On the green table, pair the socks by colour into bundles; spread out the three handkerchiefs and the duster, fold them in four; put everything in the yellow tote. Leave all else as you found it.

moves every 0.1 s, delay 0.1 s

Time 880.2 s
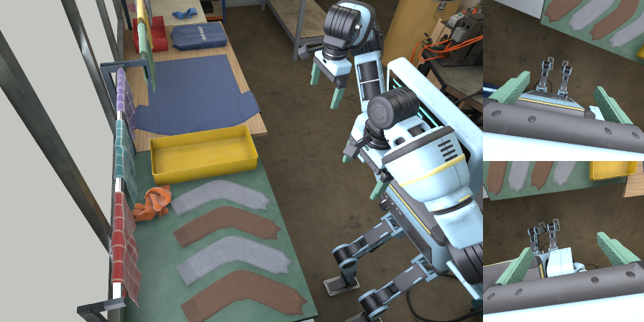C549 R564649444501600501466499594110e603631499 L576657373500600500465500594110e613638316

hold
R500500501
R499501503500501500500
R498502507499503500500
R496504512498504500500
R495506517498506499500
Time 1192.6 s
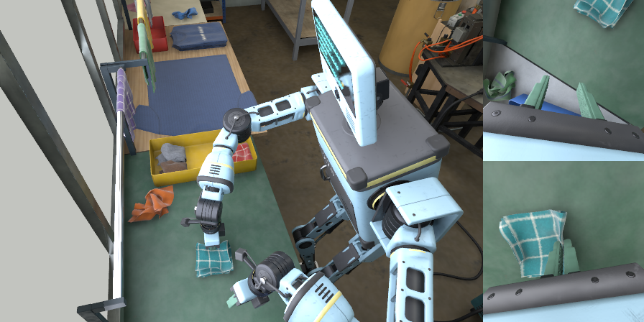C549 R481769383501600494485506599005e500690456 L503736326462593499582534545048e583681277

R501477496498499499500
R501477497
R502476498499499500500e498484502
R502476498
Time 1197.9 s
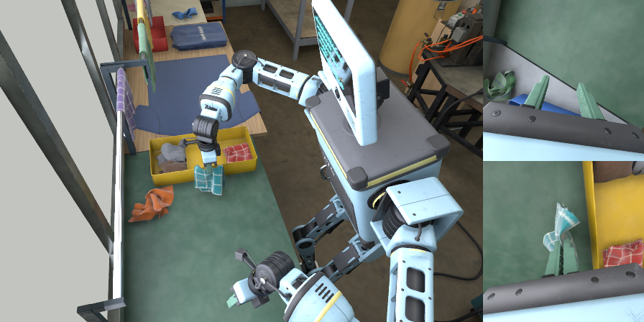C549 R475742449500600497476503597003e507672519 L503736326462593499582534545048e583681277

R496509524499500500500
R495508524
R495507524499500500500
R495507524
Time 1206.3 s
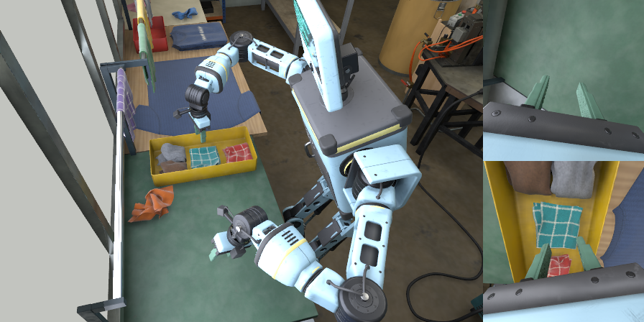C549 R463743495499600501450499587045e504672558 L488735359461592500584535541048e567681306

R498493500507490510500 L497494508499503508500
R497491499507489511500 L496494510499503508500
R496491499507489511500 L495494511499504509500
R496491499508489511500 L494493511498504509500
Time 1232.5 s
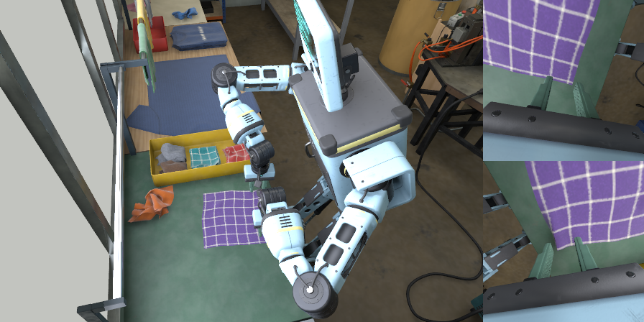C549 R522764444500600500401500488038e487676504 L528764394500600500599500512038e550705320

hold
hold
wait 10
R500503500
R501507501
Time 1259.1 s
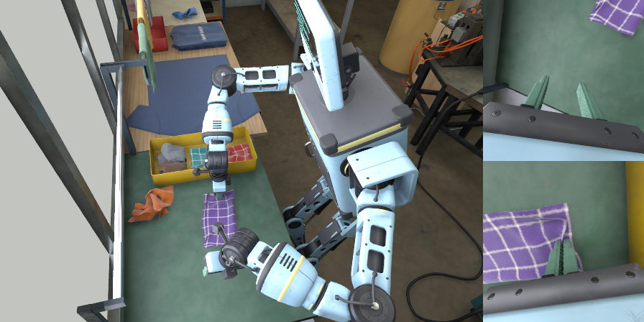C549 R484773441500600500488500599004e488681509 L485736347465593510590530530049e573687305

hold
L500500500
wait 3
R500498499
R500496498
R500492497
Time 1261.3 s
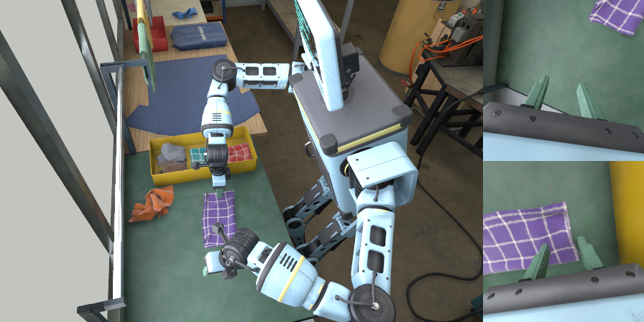C549 R484765442500600500488500599051e488677512 L485736347465593510590530530049e573687305

hold
R500500501
hold
hold
R500503500
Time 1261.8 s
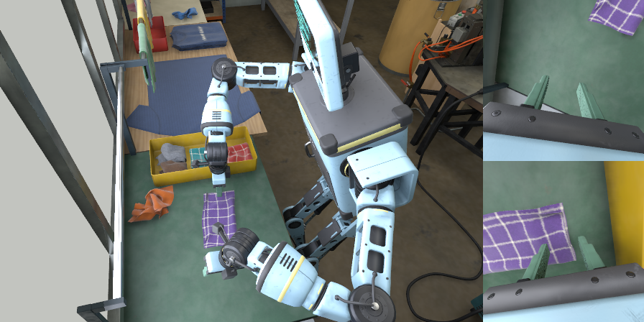C549 R484765443500600500488500599051e488677513 L485736347465593510590530530049e573687305

R500507499499500500497
R501510497498499500500
R501511496497499500496
R501510497497499499500
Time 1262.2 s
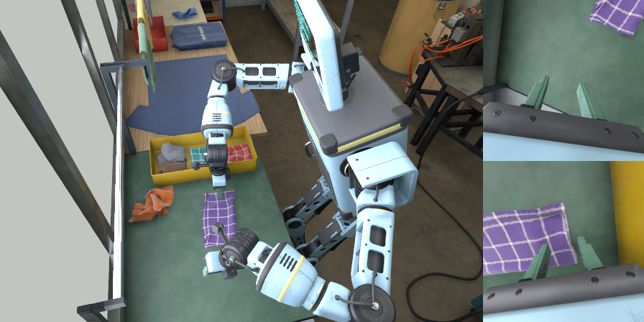C549 R484768443500600498487502599046e488678513 L485736347465593510590530530049e573687305

R501508498
R500504499
hold
hold
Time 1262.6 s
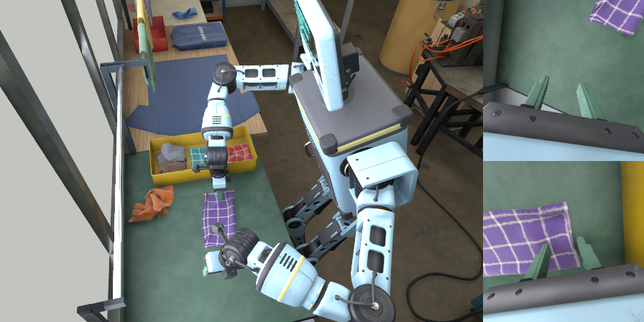C549 R484771442501600496486504599046e488681513 L485736347465593510590530530049e573687305

hold
R500501500
R500502500
R500503499
R500504499
R500504500
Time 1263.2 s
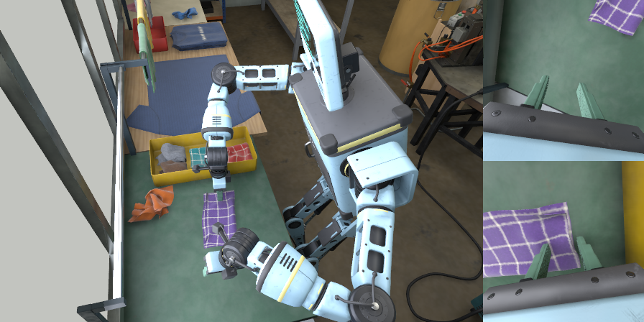C549 R484771442501600496486504599046e488682513 L485736347465593510590530530049e573687305

R500503500
R500503500
R500504500
R500504499500500500496
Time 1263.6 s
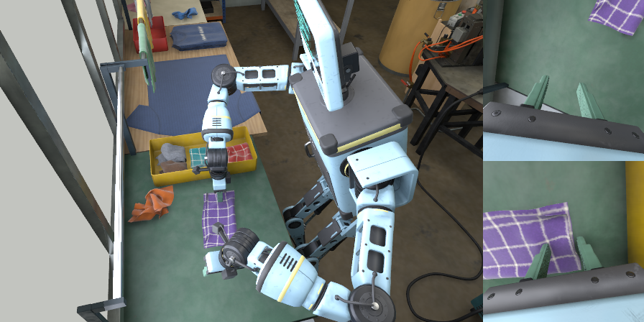C549 R484773442501600496486504599046e488683512 L485736347465593510590530530049e573687305

R500504498
R501504495499500500494
R501503494
R501502492498500500493
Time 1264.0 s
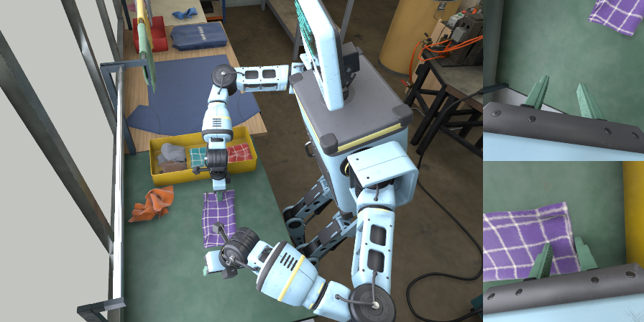C549 R484774442501600498487503599039e488683512 L485736347465593510590530530049e573687305

R501502493
R501502494498500500495
R501502494
R501502495499500500495
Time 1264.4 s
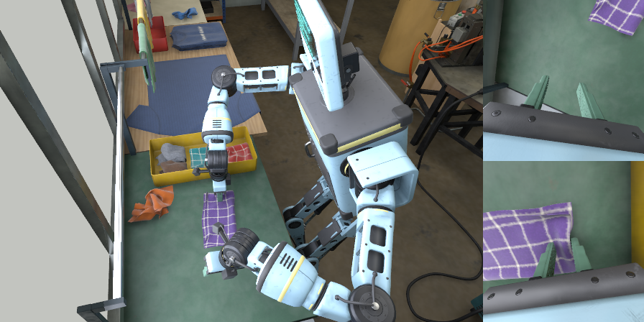C549 R484774440501600497487503599028e488683511 L485736347465593510590530530049e573687305

R501503495
R501503495499500500495
R501502495
R501503497500500500496
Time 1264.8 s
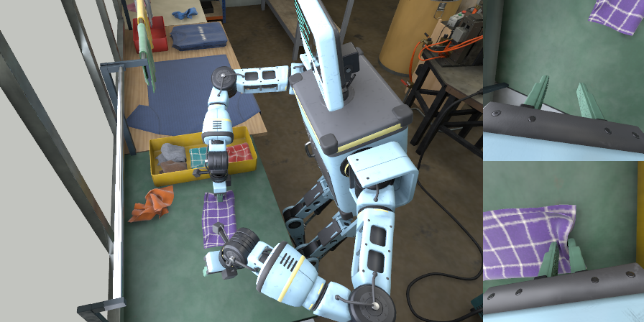C549 R485774439501600496486504599018e488684509 L485736347465593510590530530049e573687305

R501503497
R501503497500500500493
R501503497500500500493
R501504498
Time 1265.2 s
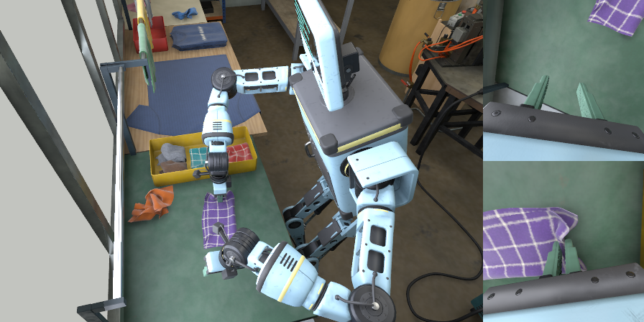C549 R485773437500600496486504599006e488684508 L485736347465593510590530530049e573687305

hold
hold
R500503500
hold
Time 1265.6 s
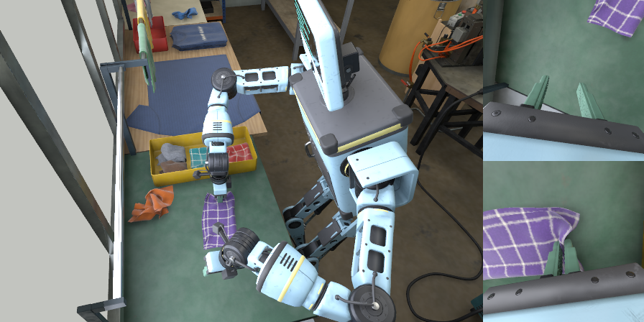C549 R485773437500600496486504599006e488684508 L485736347465593510590530530049e573687305

R501503500500500500490
hold
hold
hold
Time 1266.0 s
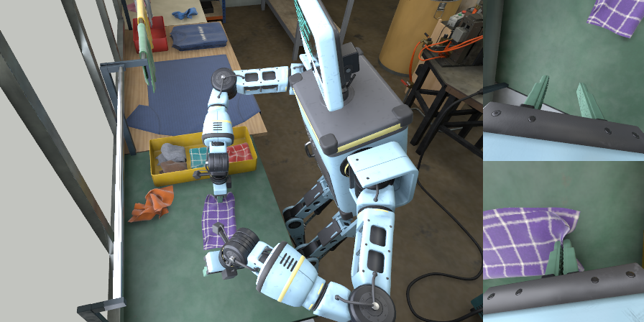C549 R485773436500600496486504599003e488684508 L485736347465593510590530530049e573687305

hold
R500497499
R500493499
R501488497501500499500
R501484494502500499500
R500481491502500500500
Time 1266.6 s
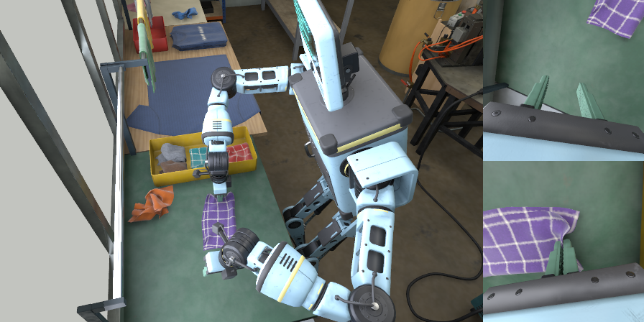C549 R485771436501600496486504599003e488683508 L485736347465593510590530530049e573687305

R500481489502500500500
R501482487
R501482484502500500500
R501484481
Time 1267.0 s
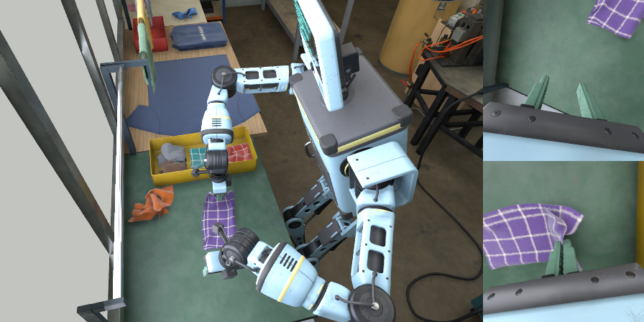C549 R485763431501600499486502599003e488679503 L485736347465593510590530530049e573687305

R501485479501500500500e502491479
R500489478501500501500
R500492477502500501500
R501498477
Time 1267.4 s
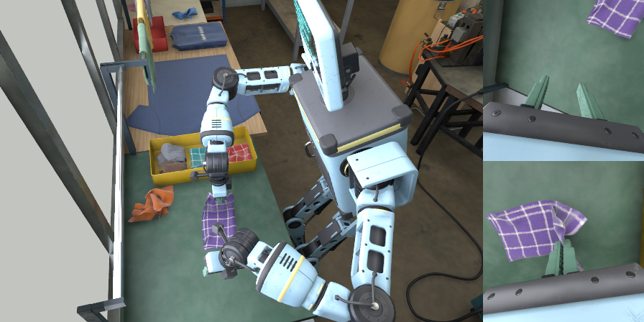C549 R485756422500600501486499599003e489675495 L485736347465593510590530530049e573688305

R501502478501500500500
R501506478
R501509477501500500500
R501511478
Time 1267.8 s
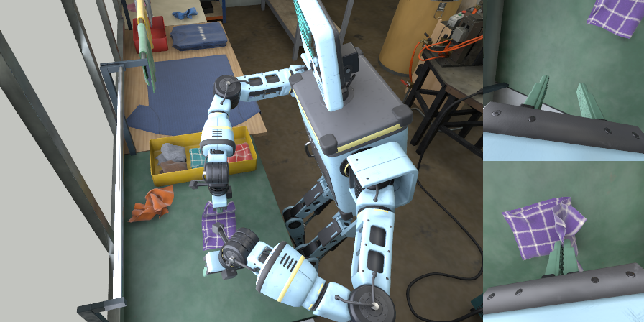C549 R486757413500600503486497599003e491678484 L485736347465593510590530530049e573688305

R501512479501500501500
R500513480501500501500e511509475
R500515481e511509476
R500514483
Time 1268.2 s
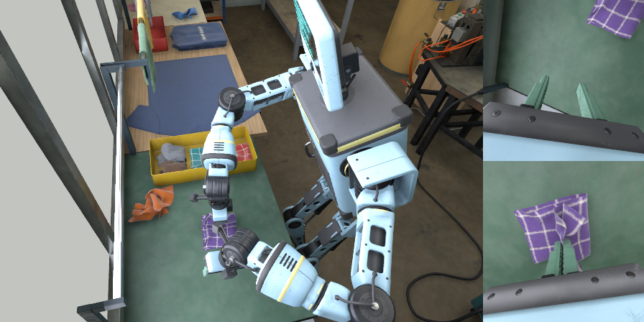C549 R487762403500600505486495599003e495683473 L485736347465593510590530530049e573687305

R501515487501500500500
R500510490
R501509493
hold
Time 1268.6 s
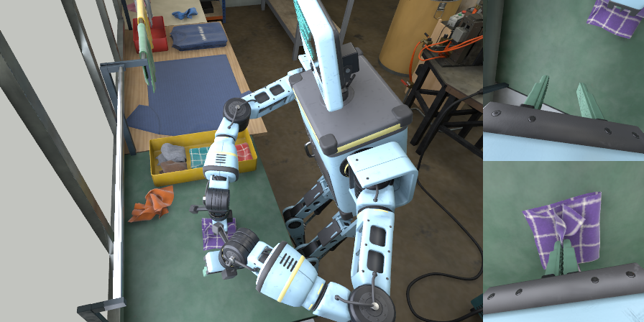C549 R487768397500600506486495599003e500687466 L485736347465593510590530530049e573688305

hold
hold
hold
R500501498499500500510
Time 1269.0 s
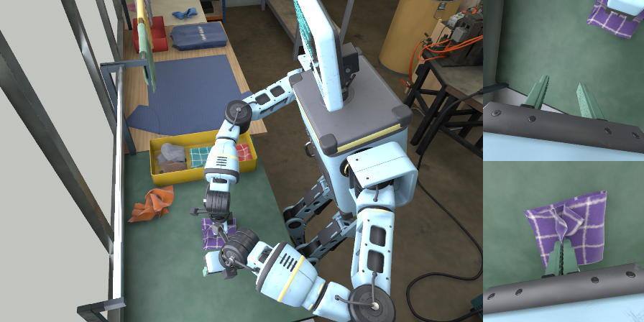C549 R487769396500600505486495599003e500688465 L485736347465593510590530530049e573688305

R500502495498500500515
R501502493496500500500
R501501491495500500505
R501501489495500500500
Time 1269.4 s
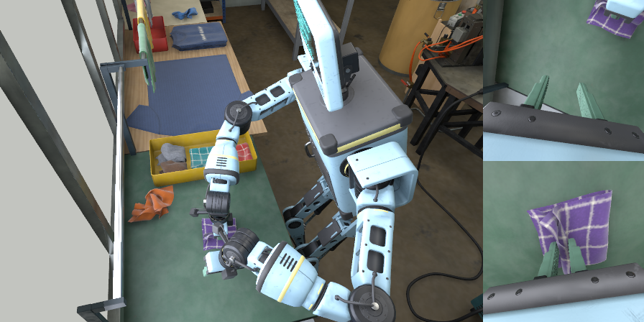C549 R487769395500600503486497599018e501689465 L485736347465593510590530530049e573688305

R501500488494500500500
R501500487493500499500
R501500488493500499503
R501500489494500499500
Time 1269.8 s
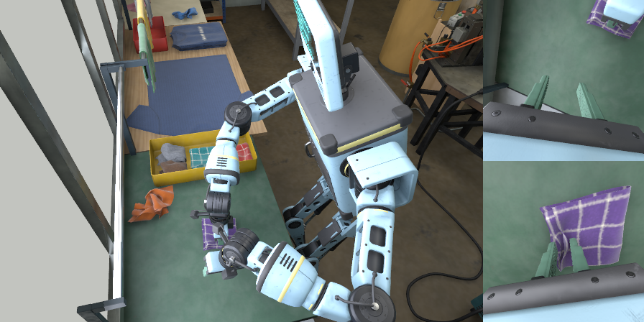C549 R488769389501600493486507599023e501690465 L485736347465593510590530530049e573688305

R501500490495500500500
R501500492496500500500
R501500494497500500500
R500500497
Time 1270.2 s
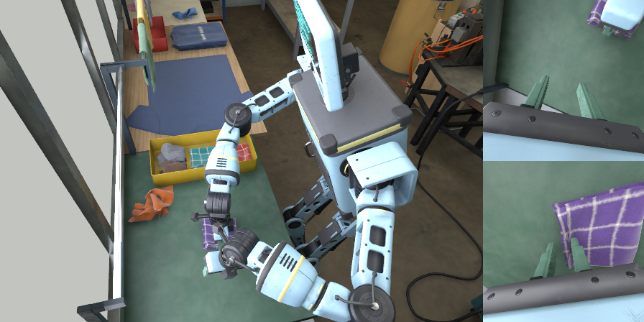C549 R488769385502599486486514598026e501692465 L485736347465593510590530530049e573688305

hold
hold
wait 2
R500495499
R500489498499500499504
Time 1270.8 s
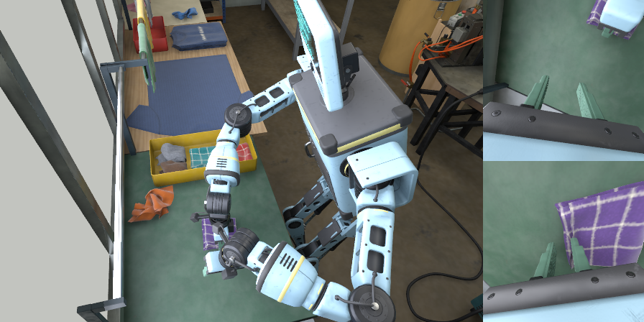C549 R488769384502599484486516598026e501692465 L485736347465593510590530530049e573688305

R500484498
R500482501500501500505e496486503
R499481509502501500500e494483507
R497482519504502500505e491483512
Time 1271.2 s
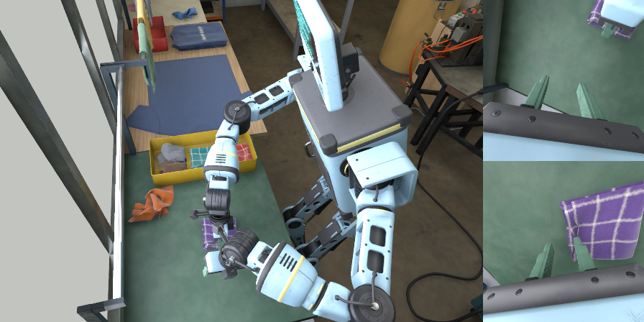C549 R488763384502599484487516598035e500688466 L485736347465593510590530530049e573688305

R496487526505502500500
R496492530506502500503
R496496530505502500500
R496500528504502500500
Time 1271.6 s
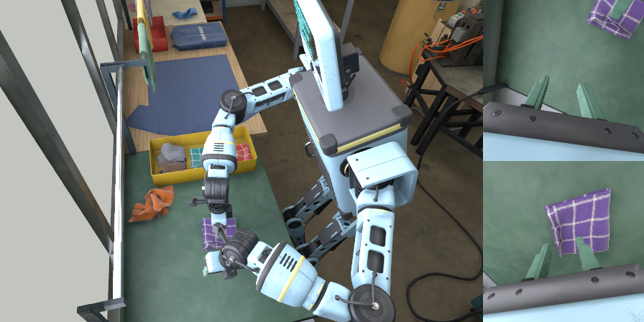C549 R487757394501600491490509599043e496682473 L485736347465593510590530530049e573688305

R495502525503502500500
R496502523502502500503e494494516
R497503518502501500500
R498502513
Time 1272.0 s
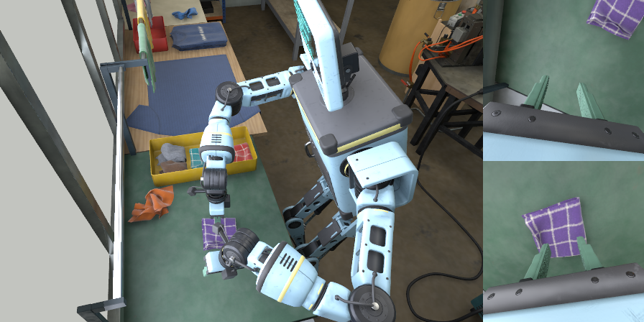C549 R485758405501600495493505600046e492680481 L485736347465593510590530530049e573687305

R498502507
hold
R500500500
hold
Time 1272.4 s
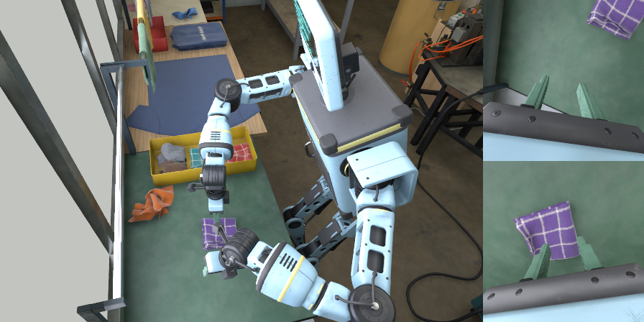C549 R484758409501600496493504600046e491679484 L485736347465593510590530530049e573687305

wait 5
R500504501
R500508502
R499513502
R499516502
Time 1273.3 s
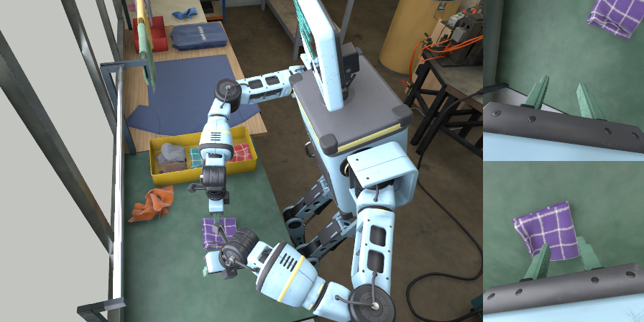C549 R484760409501600496493504600046e491680484 L485736347465593510590530530049e573687305

R500518503
R500517503
R500515503
R499510502
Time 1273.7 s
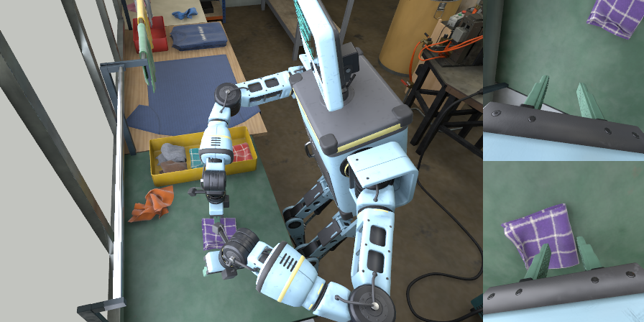C549 R484767410501600496493504600046e491685484 L485736347465593510590530530049e573687305

R499505501
hold
hold
hold
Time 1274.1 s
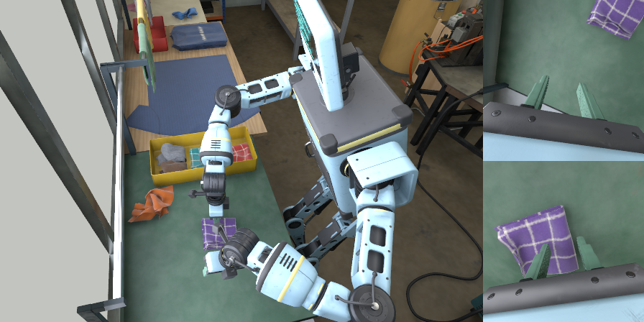C549 R484770411501600496493504600046e492687484 L485736347465593510590530530049e573687305

R500501500
R500503500
R500504500
R500503500
R500503500500501500500
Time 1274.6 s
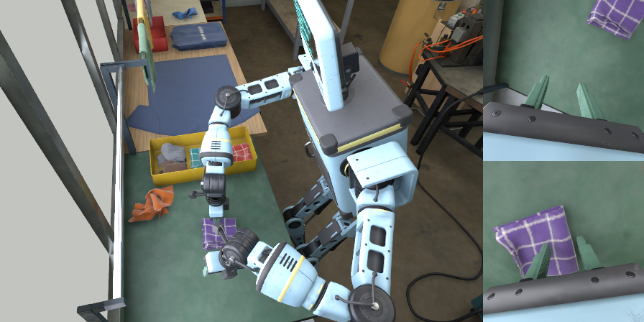C549 R484771411501600496493504600046e492687484 L485736347465593510590530530049e573687305

R501503500
R501503500
R500503499500500500496
R500503498
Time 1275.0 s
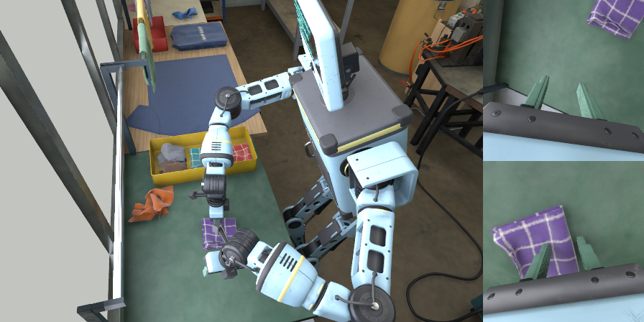C549 R484772411501600496494504600046e492688484 L485736347465593510590530530049e573687305

R500503498500500500491
R500503497
R500502497500500500494
R501502497
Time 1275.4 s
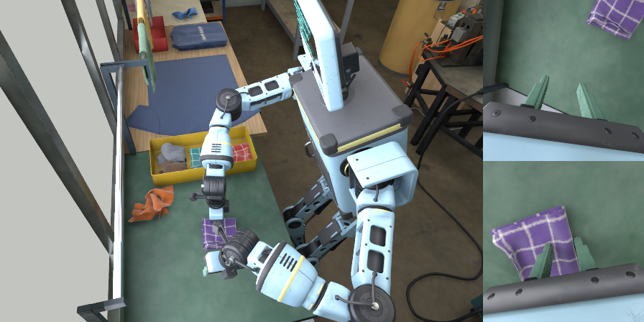C549 R484773410501600496494504600032e492689483 L485736347465593510590530530049e573687305

R500503497500500500496
R500503497
R500503497500500500495
R500503497
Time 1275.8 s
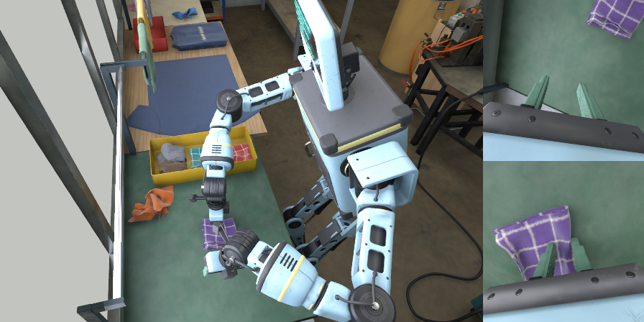C549 R484773408501600496494504600024e493690482 L485736347465593510590530530049e573687305

R501503497501500500494
R501503497
R500503497500500500495
R500503497
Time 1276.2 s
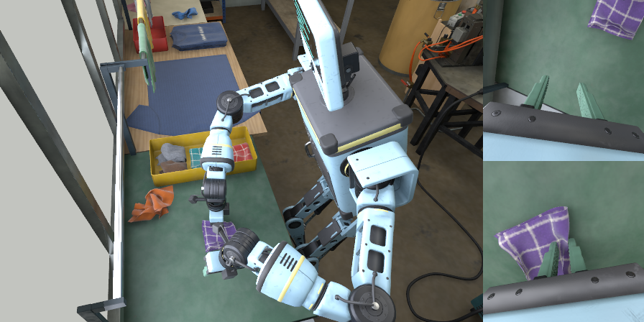C549 R484773407501600496494504600014e493690480 L485736347465593510590530530049e573687305

R500503498500500500493
R500503497501500500493
R500503498
hold
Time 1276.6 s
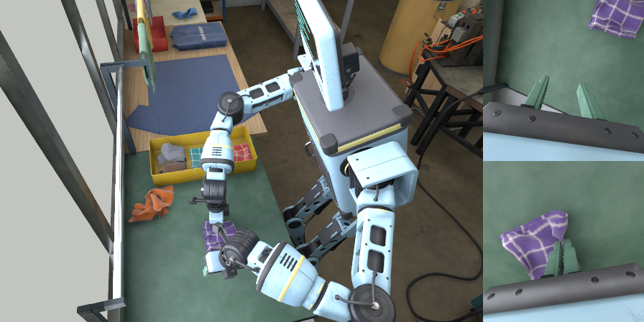C549 R484773406500600496494504600005e494690479 L485736347465593510590530530049e573687305

R501503499
hold
hold
R500503500
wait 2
R500496500
R501491500500499500500
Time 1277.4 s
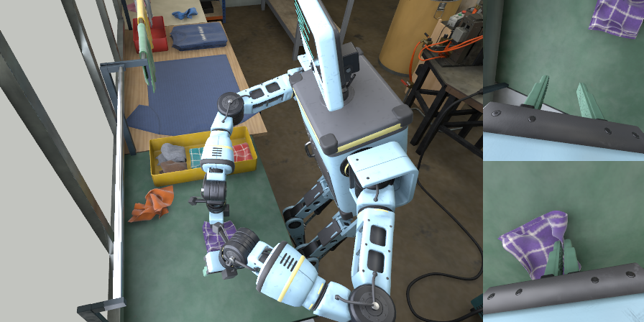C549 R484773406500600496494504600005e494690479 L485736347465593510590530530049e573687305

R501483501500499500495
R502477502501499500500
R503473504
R504471504501499500500
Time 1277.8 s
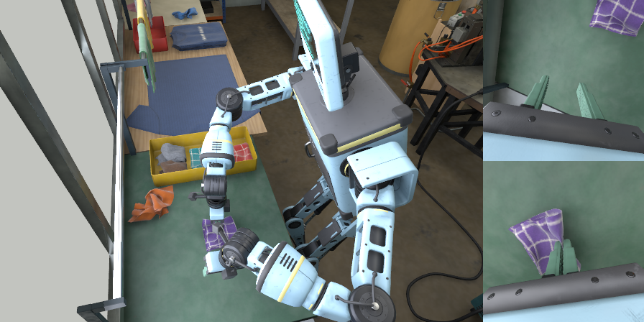C549 R485765406500600497493503600003e493686480 L485736347465593510590530530049e573687305

R504469505501498500500e497478507
R505468507501498500500e497477508
R505467509501498500500e497478511
R507467511e497479513
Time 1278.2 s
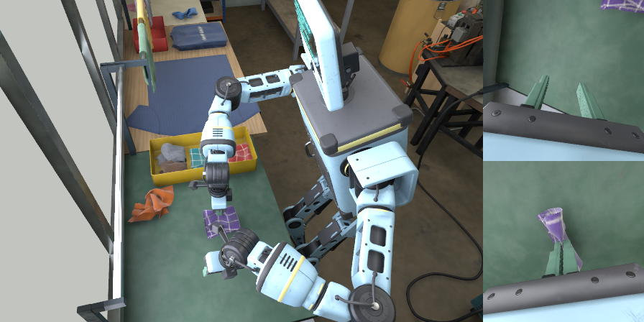C549 R486751409500600498490502600003e491677484 L485736347465593510590530530049e573687305

R507467514501498500500e497480516
R508472516501497500500e498481517
R509480517
R509489518501498499500
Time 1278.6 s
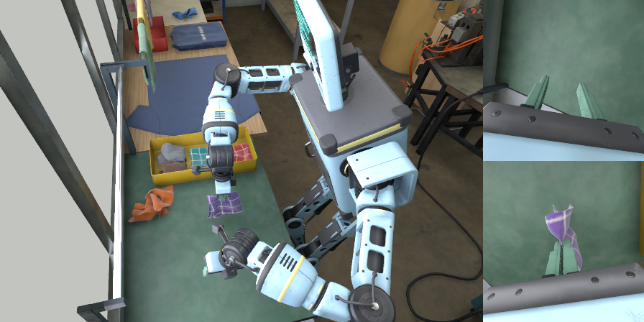C549 R489738415499600499487501599003e490669490 L485736347465593510590530530049e573688305

R510496519501498499500
R511499520500498500500
R512500522500498500500
R513501524500498500500
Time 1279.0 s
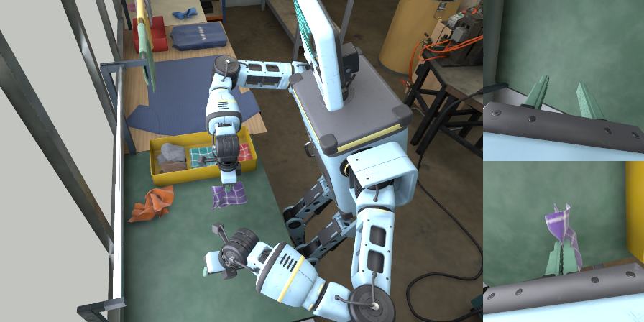C549 R494736424500600499484501599003e489666498 L485736347465593510590530530049e573687305

R514500526501498500500
R515500527501498500500e501493522
R516501529500497499500
R517501530
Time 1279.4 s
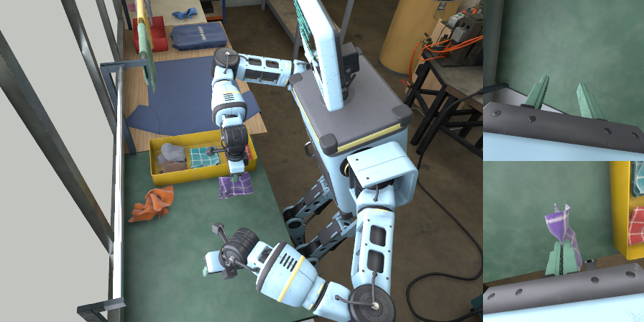C549 R500736435499600500481500598003e489664508 L485736347465593510590530530049e573687305

R517500529500498500500
R515500526501498500500
R512500521
R509500515
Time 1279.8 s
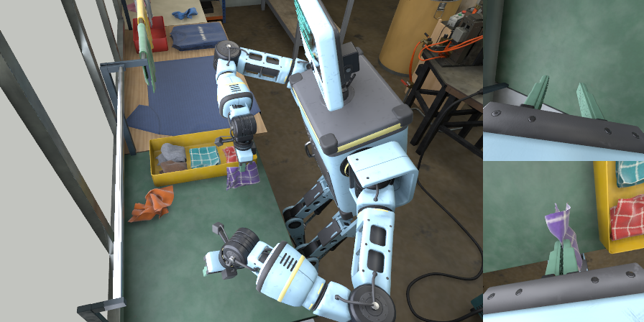C549 R507736447500600500478500598003e490663520 L485736347465593510590530530049e573687305

R505500508500499500500
R501501503
hold
hold
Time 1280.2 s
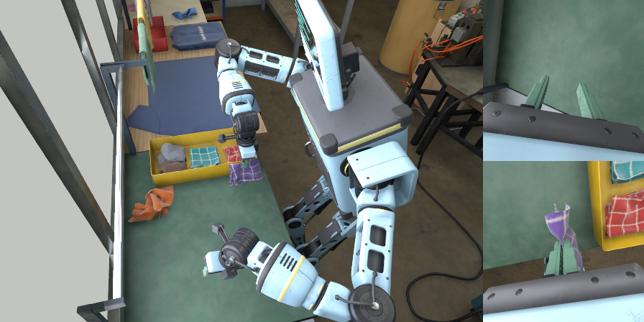C549 R508736451500600500477500597003e490663523 L485736347465593510590530530049e573687305

hold
hold
hold
hold
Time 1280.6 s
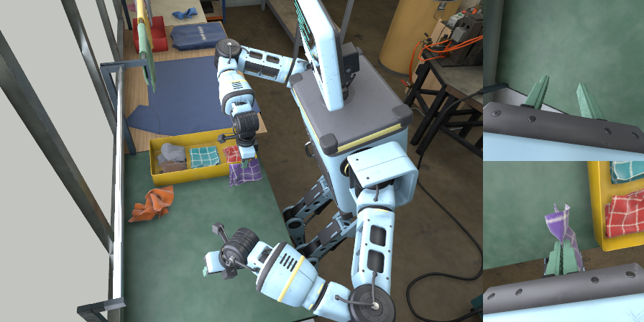C549 R508737451500600500477500597003e490663523 L485736347465593510590530530049e573687305

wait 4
R500501503
R499503507
R497506512
R496508516
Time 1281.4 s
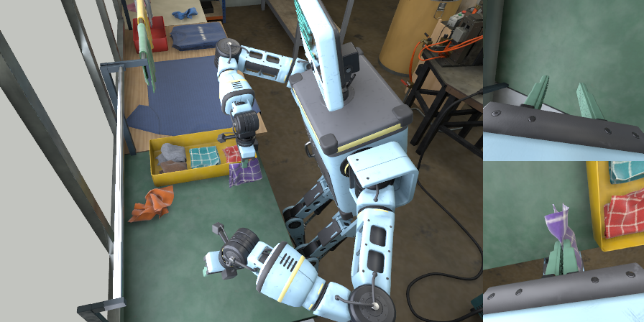C549 R508737452500600500477500597003e490663525 L485736347465593510590530530049e573687305

R495509519e505502517
R495509520501499500500
R495509521
R496509521
